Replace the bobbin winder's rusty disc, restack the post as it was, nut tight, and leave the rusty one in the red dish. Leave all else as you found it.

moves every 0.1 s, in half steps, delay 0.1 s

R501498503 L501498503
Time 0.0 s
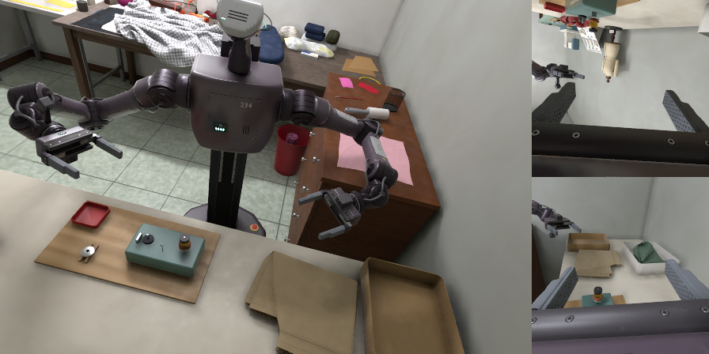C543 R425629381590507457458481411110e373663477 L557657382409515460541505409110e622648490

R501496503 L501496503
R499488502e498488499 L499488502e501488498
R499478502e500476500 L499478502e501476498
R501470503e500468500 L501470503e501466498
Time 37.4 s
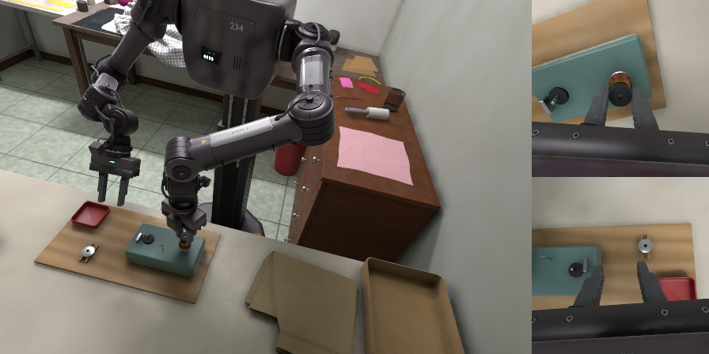C543 R423667384494584446401500511041e391631488 L474682372500600500594500466027e540583387

L504500502498392499500e498522504
L504500502500392500500
L503500503500392500500
L503500503500392500500e497514503
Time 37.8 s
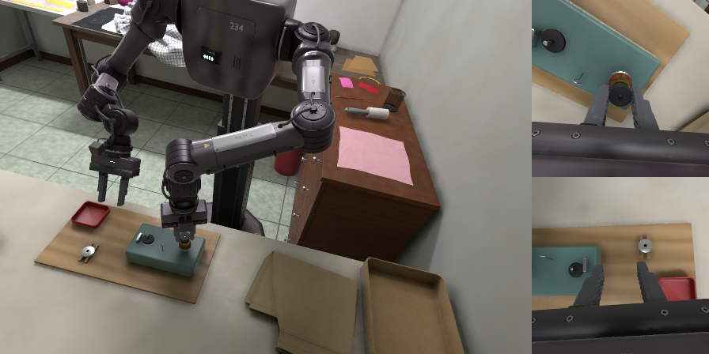C543 R423667384494584446401500511041e391631488 L474682372500600500588500547027e541588388

L501500503500392500500e493504501
L502500501500392500500e494498499
L502502501500392500500
L502502501500392500500e496500500
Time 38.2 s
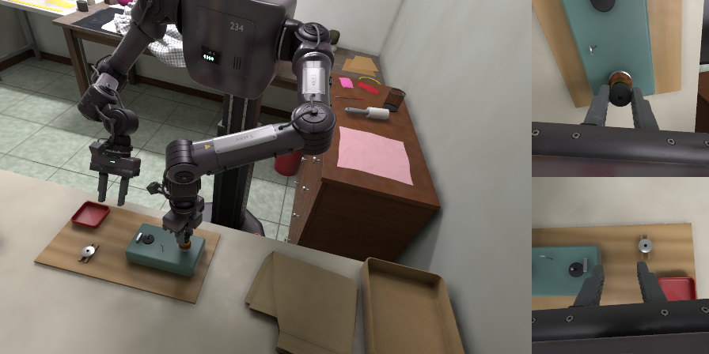C543 R423667384494584446401500511041e391631488 L474682373500600500525500597027e541589389

L502502501500392500500
L502502501500392500500e494498499
L501502503500392500500
L504502502500392500500e496500500
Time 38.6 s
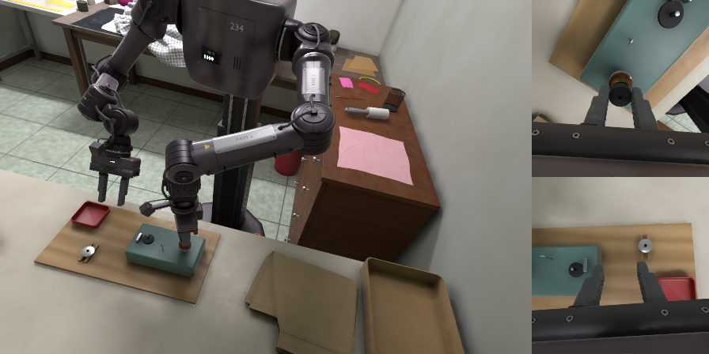C543 R423667384494584446401500511041e391631488 L474682372500600500454500589027e541588388

L504502502500392500500
L502500501500398500500e498512504
L502496501500438500500
L502494501500480500500
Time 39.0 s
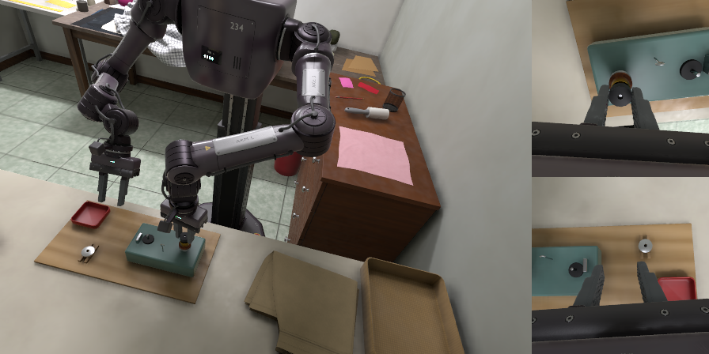C543 R423667384494584446401500511041e391630488 L474681373500600501405500530027e541590389

L502494501
hold
hold
hold
L501484503e495486496
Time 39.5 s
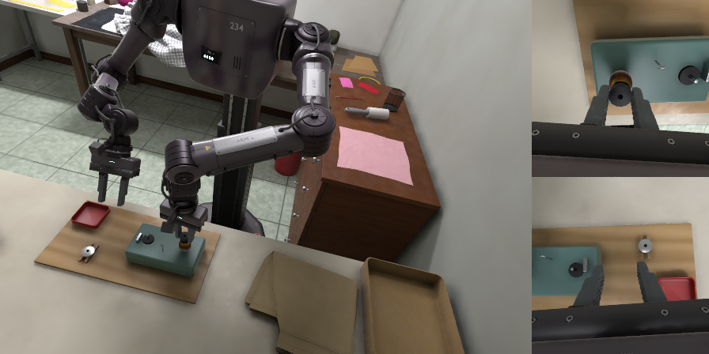C543 R423667384494584446401500511041e391630488 L474681372500600501404500529027e542590389

L504470502497500501500e501470492
L512456499490500502500e517466492
L524450496482500505500e538458493
L552458493475502506500e567456497
